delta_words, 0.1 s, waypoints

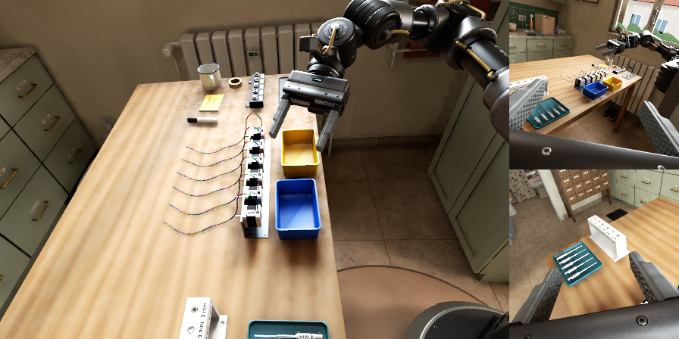R 37 362 419, -45 39 -80, -87 -1 49, 79. L 363 278 -126, -58 7 81, 82 2 58, 110. Camera 664, -8 72 69, 99 11 0

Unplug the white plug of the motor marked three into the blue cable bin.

R left 5 down 19 away 18 tipaway 2 cw 8 tipright 5 close 7 L right 0
